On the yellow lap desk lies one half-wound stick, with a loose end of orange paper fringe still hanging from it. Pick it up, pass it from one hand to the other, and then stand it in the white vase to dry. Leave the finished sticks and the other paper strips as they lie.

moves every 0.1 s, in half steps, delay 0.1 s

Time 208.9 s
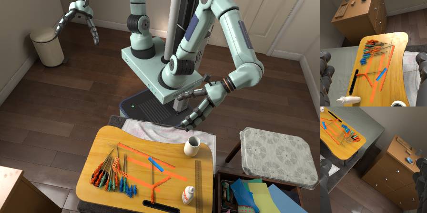C553 R414669477500546411413456478152t500408677i515590678m485590678e468611605 L539674377423560479497529596152t500592677i515409678m485409678e564605471

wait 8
L500500500
R500500500
hold
Le513502504
Le522504509
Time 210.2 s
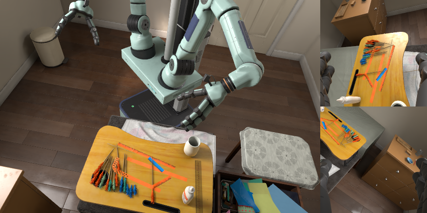C553 R414669477500546411413456478152t500408677i515590678m485590678e468611605 L539674377423560479497529596152t500592677i515409678m485409678e564605471

Le522504509
Le521504508
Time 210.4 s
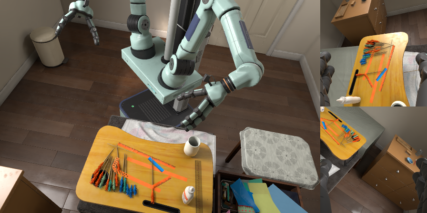C553 R414669477500546411413456478152t500408677i515590678m485590678e468611605 L539674377423560479497529596152t500592677i515409678m485409678e567605472

Le521504508
Le522504509
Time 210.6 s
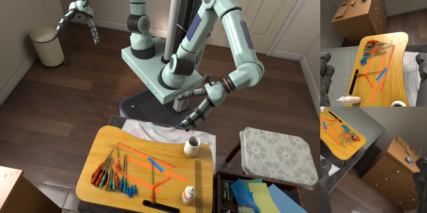C553 R414669477500546411413456478152t500408677i515590678m485590678e468611605 L539674377423560479497529596152t500592677i515409678m485409678e569605473

Le523504507
Le523506507
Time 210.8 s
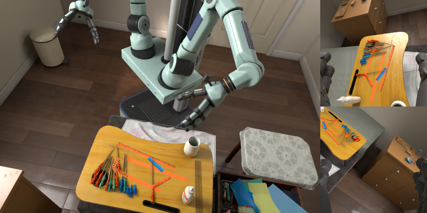C553 R414669477500546411413456478152t500408677i515590678m485590678e468611605 L539674377423560479497529596152t500592677i515409678m485409678e571606474

Le522506509
Le522506509
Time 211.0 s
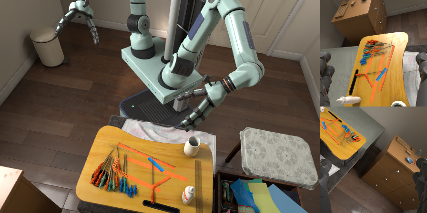C553 R414669477500546411413456478152t500408677i515590678m485590678e468611605 L539674377423560479497529596152t500592677i515409678m485409678e574606475

Le523506507
Le523508507
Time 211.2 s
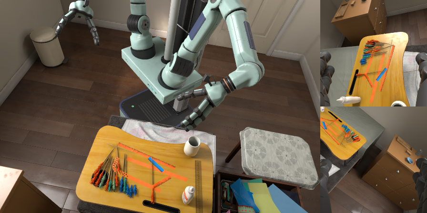C553 R414669477500546411413456478152t500408677i515590678m485590678e468611605 L539674377423560479497529596152t500592677i515409678m485409678e576607475

Le523508507
Le526508506
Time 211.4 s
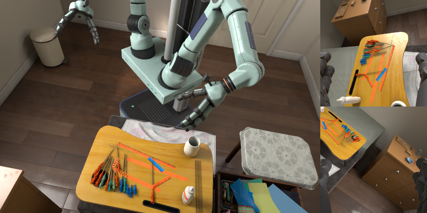C553 R414669477500546411413456478152t500408677i515590678m485590678e468611605 L539674377423560479497529596152t500592677i515409678m485409678e578608476

Le528508507
Le528510507
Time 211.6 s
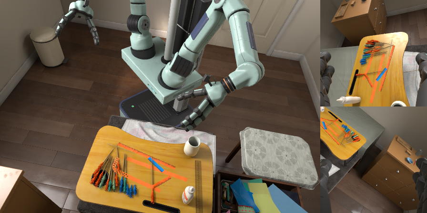C553 R414669477500546411413456478152t500408677i515590678m485590678e468611605 L539674377423560479497529596152t500592677i515409678m485409678e581609477

Le526510506
Le527512504
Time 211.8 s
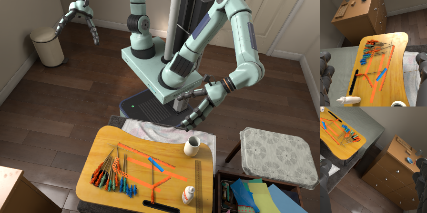C553 R414669477500546411413456478152t500408677i515590678m485590678e468611605 L539674377423560479497529596152t500592677i515409678m485409678e584610477

Le529512505
Le529512505
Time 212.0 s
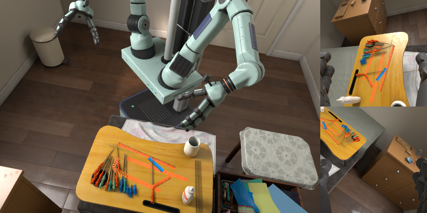C553 R414669477500546411413456478152t500408677i515590678m485590678e468611605 L539674377423560479497529596152t500592677i515409678m485409678e587611478

Le529512505
Le530514504
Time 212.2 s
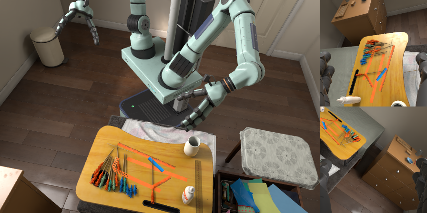C553 R414669477500546411413456478152t500408677i515590678m485590678e468611605 L539674377423560479497529596152t500592677i515409678m485409678e590612478

Le531516504
Le532516503
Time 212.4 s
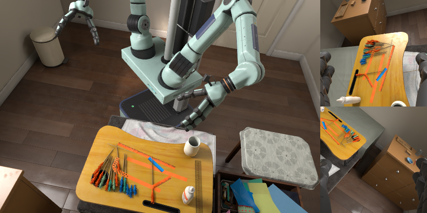C553 R414669477500546411413456478152t500408677i515590678m485590678e468611605 L539674377423560479497529596152t500592677i515409678m485409678e593614479

Le532518503
Le530518502
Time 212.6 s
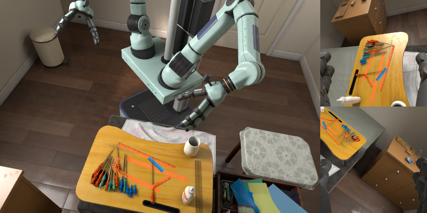C553 R414669477500546411413456478152t500408677i515590678m485590678e468611605 L539674377423560479497529596152t500592677i515409678m485409678e596615479

Le530520502
Le531520500
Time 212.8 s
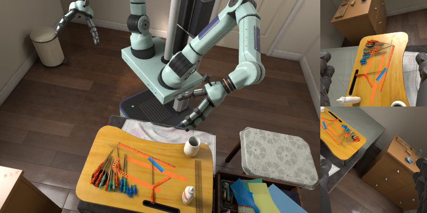C553 R414669477500546411413456478152t500408677i515590678m485590678e468611605 L539674377423560479497529596152t500592677i515409678m485409678e599617479

Le531520500
Le531520500
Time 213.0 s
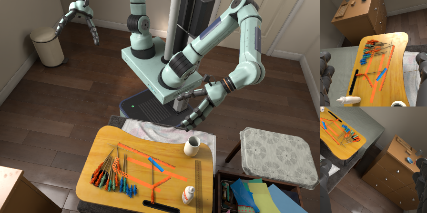C553 R414669477500546411413456478152t500408677i515590678m485590678e468611605 L539674377423560479497529596152t500592677i515409678m485409678e603619479

Le532522498
Le532524498
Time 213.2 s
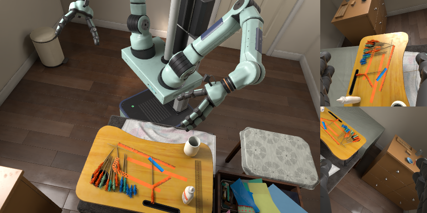C553 R414669477500546411413456478152t500408677i515590678m485590678e468611605 L539674377423560479497529596152t500592677i515409678m485409678e606622479

Le530524497
Le530524495
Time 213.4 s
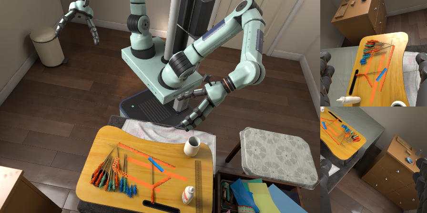C553 R414669477500546411413456478152t500408677i515590678m485590678e468611605 L539674377423560479497529596152t500592677i515409678m485409678e609624479

Le530524495
Le530526495
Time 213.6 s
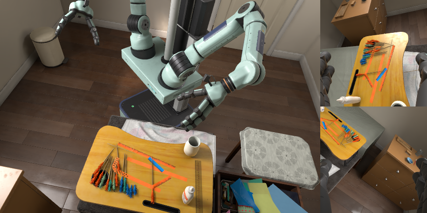C553 R414669477500546411413456478152t500408677i515590678m485590678e468611605 L539674377423560479497529596152t500592677i515409678m485409678e613627478

Le530528495
Le529528492
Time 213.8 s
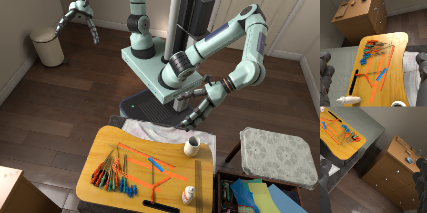C553 R414669477500546411413456478152t500408677i515590678m485590678e468611605 L539674377423560479497529596152t500592677i515409678m485409678e616629478

Le529528492
Le527528491
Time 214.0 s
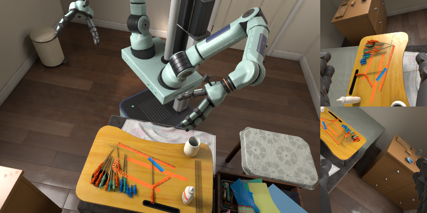C553 R414669477500546411413456478152t500408677i515590678m485590678e468611605 L539674377423560479497529596152t500592677i515409678m485409678e619632477

R501500498t500502500i500498500m500498500 Lt500497500i500503500m500503500e522524491
R501500494501500498500t500506500i500494500m500494500 L498504499503498499500t500494500i500506500m500506500
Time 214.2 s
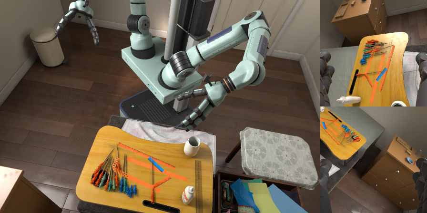C553 R414669477500546411413456478152t500408677i515590678m485590678e468611605 L539674377423560479497529596152t500592677i515409678m485409678e622635476

R504500488500500496500t500509500i500491500m500491500 L496508498505494498500t500491500i500509500m500509500
R504500478501500494500t500510500i500490500m500490500 L493516496508490497500t500490500i500510500m500510500
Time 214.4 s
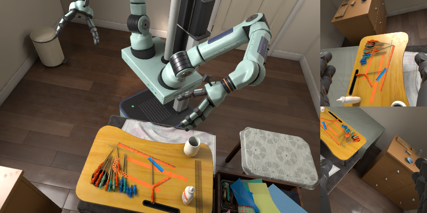C553 R414669476500546411413457478152t500411677i515587679m485587679e468611604 L539674377423560479496529596152t500589677i515413678m485413678e623637475

R509498469501498489500t500510500i500490500m500490500 L491520496511486496500t500490500i500510500m500510500
R514496458502498487500t500508500i500490500m500490500 L488528492516480495500t500492500i500510500m500510500
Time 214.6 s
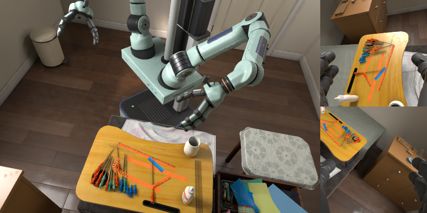C553 R415669475501546411412459478140t500418677i515580679m485580679e467610603 L539675377425562478493526596140t500582677i515419678m485419678e621635475

R519496449504498484500t500506499i500490499m500490499 L485536490519476494500t500494500i500510500m500510500
R527498442503498481500t500506499i500490499m500490499 L483540489521472493500t500494500i500511500m500511500
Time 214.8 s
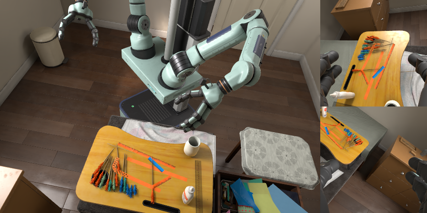C553 R416668470504547412410463477128t500424677i515574679m485574679e464610600 L538678376427564476487521597128t500576677i515426678m485426678e618632476

R536496437502498479500t500506500i500489500m500489500 L482542487521470493500t500494500i500511500m500511500
R541496435504498475500t500507500i500489500m500489500 L481544484521468493500t500493500i500511500m500511500
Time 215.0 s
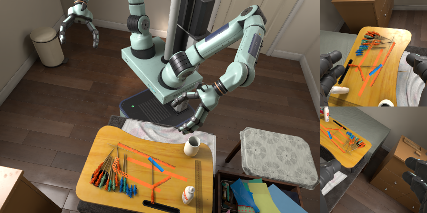C553 R419668464508548412408470475118t500427677i515567678m485567678e461609596 L536683374431568474478514597118t500573677i515432678m485432678e614627476

R545494435505496476500t500508500i500489500m500489500 L480544486521468495500t500493500i500511500m500511500
R553496435506496474500t500509500i500489500m500489500 L482544482521466495500t500492500i500511500m500511500
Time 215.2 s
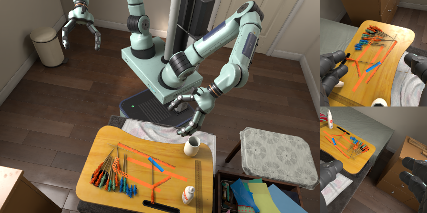C553 R423668458512548413406478475107t500431677i515561678m485561678e457609591 L534687373436572472467507594107t500569677i515439678m485439678e608623475

R556496436506498474500t500509500i500489500m500489500 L482544482519466494500t500492499i500511499m500511499
R560496438506498474500t500509500i500488500m500488500 L480542481519466494500t500491499i500512494m500512494
